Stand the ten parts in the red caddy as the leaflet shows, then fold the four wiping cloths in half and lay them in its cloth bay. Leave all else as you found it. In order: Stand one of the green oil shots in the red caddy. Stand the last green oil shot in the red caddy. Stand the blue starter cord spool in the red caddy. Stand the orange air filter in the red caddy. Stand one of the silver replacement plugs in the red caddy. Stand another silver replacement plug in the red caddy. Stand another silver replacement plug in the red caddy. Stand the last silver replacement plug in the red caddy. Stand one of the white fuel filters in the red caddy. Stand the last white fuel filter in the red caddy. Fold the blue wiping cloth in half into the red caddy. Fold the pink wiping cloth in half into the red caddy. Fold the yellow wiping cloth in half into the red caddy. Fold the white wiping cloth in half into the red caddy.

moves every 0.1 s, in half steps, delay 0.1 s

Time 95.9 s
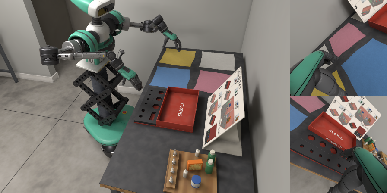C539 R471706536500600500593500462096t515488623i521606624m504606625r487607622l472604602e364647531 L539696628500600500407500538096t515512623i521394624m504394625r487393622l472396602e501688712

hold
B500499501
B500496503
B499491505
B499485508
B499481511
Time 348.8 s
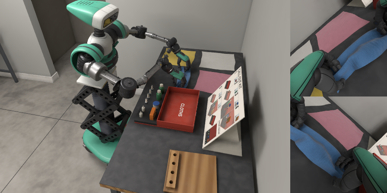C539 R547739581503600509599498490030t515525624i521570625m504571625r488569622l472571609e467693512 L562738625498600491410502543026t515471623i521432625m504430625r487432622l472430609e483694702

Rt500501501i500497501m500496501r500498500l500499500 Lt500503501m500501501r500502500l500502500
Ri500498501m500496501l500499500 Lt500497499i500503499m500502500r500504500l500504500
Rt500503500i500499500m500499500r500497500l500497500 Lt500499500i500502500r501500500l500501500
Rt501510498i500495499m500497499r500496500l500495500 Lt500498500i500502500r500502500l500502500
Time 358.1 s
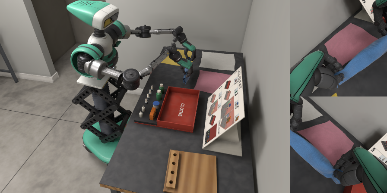C539 R560720577503600508599498490000t516542623i521558626m504557625r487551622l472553609e473684517 L573720621498600491410502544000t517458623i523443626m504443625r488450622l472448609e492692694

R496562499 L496560502500500500500
R481558503 L479558505
R467552509 L465550508
R460544511e486518485 L459542510
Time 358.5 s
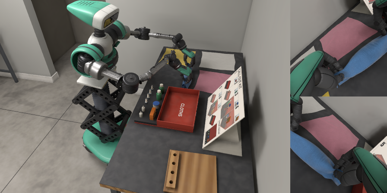C539 R557732578503600509599498490000t516542623i521558626m504557625r487551622l472553609e471690516 L570732622498600491410502544000t517458623i523443626m504443625r488450622l472448609e488695696

R461532510 L460532511
R467522509 L467522509
R477514506 L478514507
R486510502i499483493 L488508504t501477489
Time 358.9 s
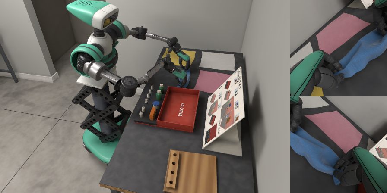C539 R550738580503600509599498490000t516542623i521558626m504557625r487551622l472553609e468693513 L563738624498600491410502544000t517458623i523443626m504443625r488450622l472448609e484695701

Rt501516493i499488495m500495498r500502500l500503500 L493504503t500484493i497511495m500505497r500497500l500497500
R497502500t500502499i500496498m500500499r500507500l500507500 Lt498498499i498503498m500500499r500492500l500494500
Rt499491501i500502499m500504500r500508499l500510500 Lt498508502i499496500m500496500r500489500l500490500
Rt499489502i500503500r500508500 L500500500t498511502i500496500m500496500
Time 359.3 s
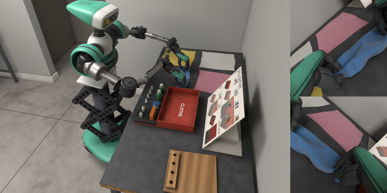C539 R549738580503600509599498490003t516541623i521558625m504559625r487557622l472559609e468693513 L562738624498600491410502544003t516460623i521442625m504442625r488443622l472442609e483695702

Rt499489502i500504500m500504500r500505500 Lt498510501i500496500m500496500l500494500
Rt500495501 Lt499505500m500498500
Rt500499500i500501500m500501500 Lt500501500
Rt500501500 Lt500499500
